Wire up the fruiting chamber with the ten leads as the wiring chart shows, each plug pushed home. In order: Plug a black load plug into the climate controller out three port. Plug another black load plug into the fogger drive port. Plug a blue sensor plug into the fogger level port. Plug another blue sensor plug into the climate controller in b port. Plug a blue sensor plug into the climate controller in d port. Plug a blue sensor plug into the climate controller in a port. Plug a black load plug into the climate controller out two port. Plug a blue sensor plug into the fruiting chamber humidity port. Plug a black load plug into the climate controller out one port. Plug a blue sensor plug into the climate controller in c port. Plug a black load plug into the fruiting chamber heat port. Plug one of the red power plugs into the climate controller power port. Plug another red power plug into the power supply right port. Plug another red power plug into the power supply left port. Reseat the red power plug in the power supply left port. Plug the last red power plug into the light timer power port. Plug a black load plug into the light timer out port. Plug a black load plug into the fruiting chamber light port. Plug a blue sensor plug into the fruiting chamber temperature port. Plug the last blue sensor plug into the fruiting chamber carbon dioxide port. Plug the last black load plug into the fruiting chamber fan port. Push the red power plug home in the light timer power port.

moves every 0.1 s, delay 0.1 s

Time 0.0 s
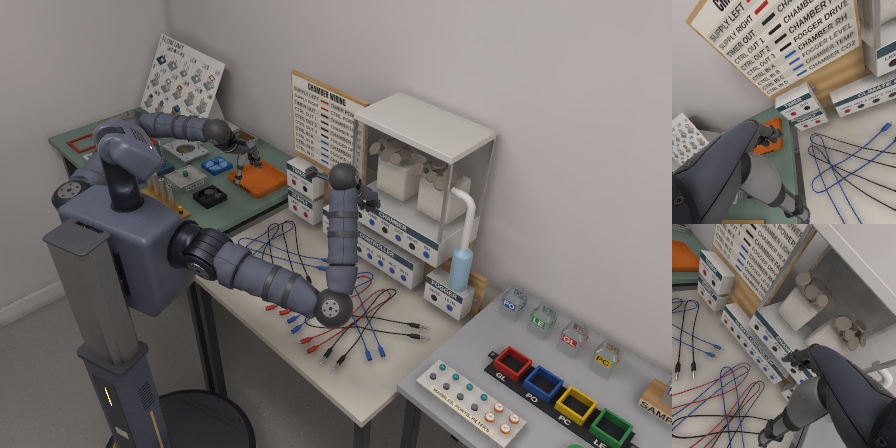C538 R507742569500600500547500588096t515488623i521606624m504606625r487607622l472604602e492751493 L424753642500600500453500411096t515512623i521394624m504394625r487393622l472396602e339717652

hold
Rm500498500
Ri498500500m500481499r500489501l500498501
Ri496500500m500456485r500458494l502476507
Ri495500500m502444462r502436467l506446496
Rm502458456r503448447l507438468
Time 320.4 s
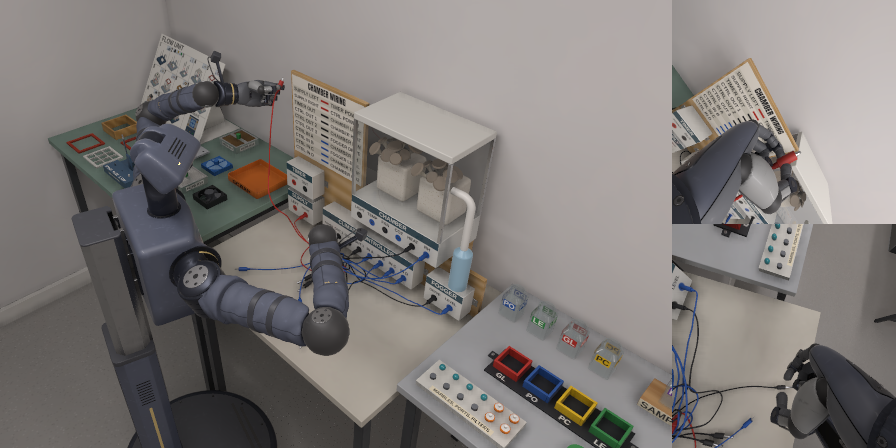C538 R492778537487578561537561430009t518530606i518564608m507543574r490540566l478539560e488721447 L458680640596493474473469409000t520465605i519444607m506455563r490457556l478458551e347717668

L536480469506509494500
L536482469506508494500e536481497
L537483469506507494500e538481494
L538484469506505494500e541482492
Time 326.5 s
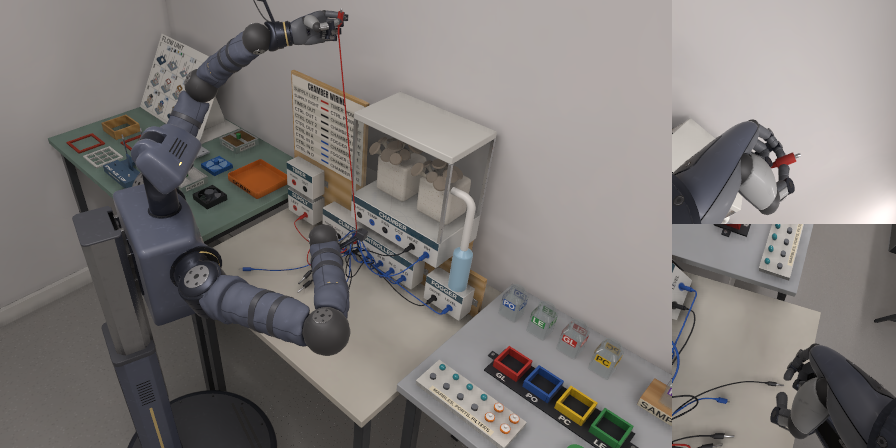C538 R493778537487578561537561430009t518530606i518564608m507543574r490540566l478539560e488721447 L498619602584483449448500414000t517464605i519443607m506455563r490457556l478458551e396679642

hold
hold
hold
hold
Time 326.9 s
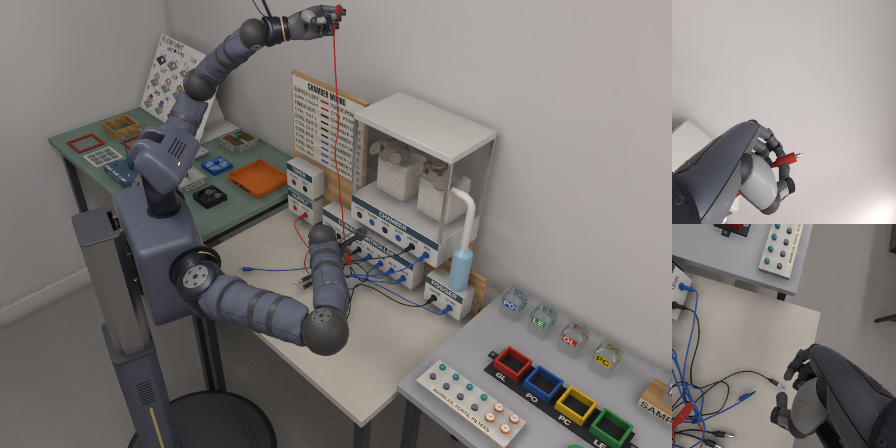C538 R492778537487578561537561430009t518530606i518564608m507543574r490540566l478539560e488721447 L497615602584483449448500414000t518464605i519443607m506455563r490457556l478458551e396677641

hold
hold
hold
hold
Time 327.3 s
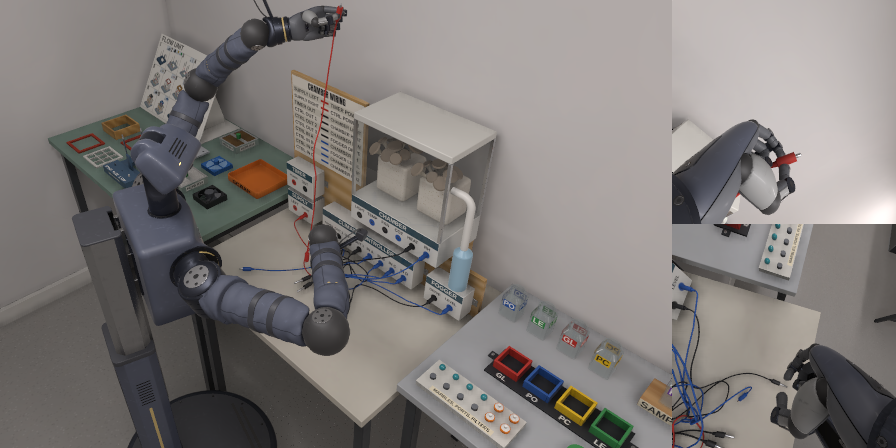C538 R492778537487578561537561430009t518530606i518564608m507543574r490540566l478539560e488721447 L497616602584483449448500414000t518464605i519443607m506455563r490457556l478458551e397677641

hold
hold
hold
hold
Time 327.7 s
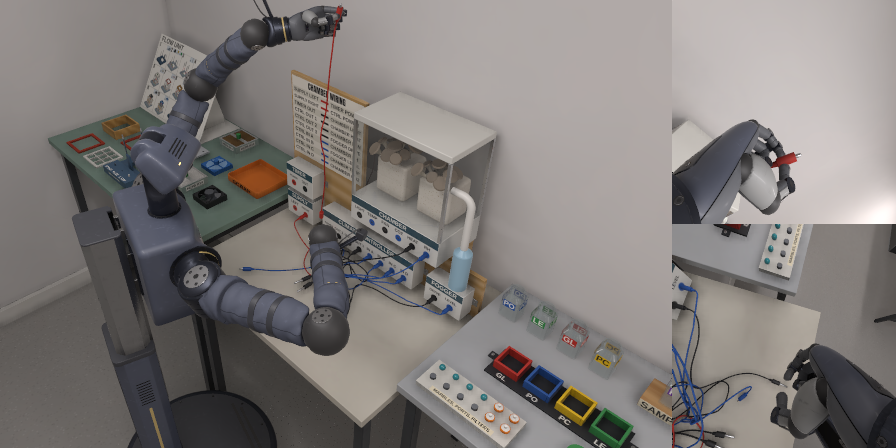C538 R492778537487578561537561430009t518530606i518564608m507543574r490540566l478539560e488721447 L497616602584483449448500414000t518464605i519443607m506455563r490457556l478458551e397678641

hold
hold
hold
hold
